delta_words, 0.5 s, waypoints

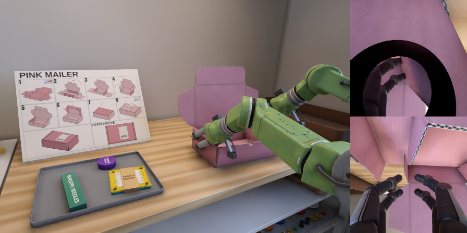R 331 248 786, -36 70 61, -87 -1 -50, 25, tips 18 -21 147, 18 21 146, -18 21 147, -18 -21 146. L 104 307 708, -37 62 69, -88 1 -48, 22, tips 18 18 145, 18 -20 145, -18 -12 143, -18 15 144. Base. Camera 353, 1 29 96, 100 -3 0

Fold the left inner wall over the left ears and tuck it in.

R right 0 tipaway 0 close 1t500501500i500500500m500500500r500500500 L down 26 near 3 tipnear 1 close 15t500489496i500516495m500511495r500487495 B500500500
